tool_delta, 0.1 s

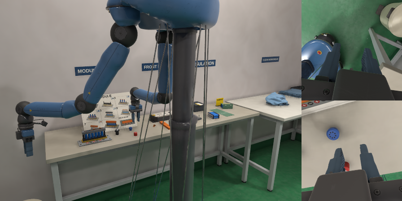R -122 559 1558, 0 100 0, 92 0 40, 30. L -622 513 971, 0 99 -12, -63 9 77, 40. Base. Camera 645, 0 25 97, 100 1 0

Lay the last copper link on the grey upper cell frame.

R510560509499500534500 L500500500 B500500500
